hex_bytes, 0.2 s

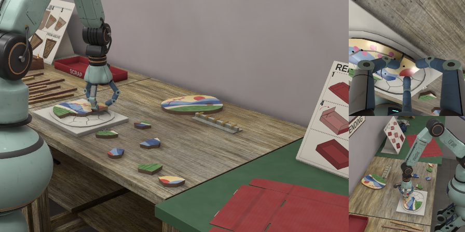R -252 623 1755, -1 100 0, 75 1 -66, 39, tips 0 -24 132, 24 14 133, -25 15 133. Base. Camera 660, 0 35 94, 100 -1 0

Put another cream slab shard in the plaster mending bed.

7F77F98388457EF7FFD54800800800800800800800800800800800800
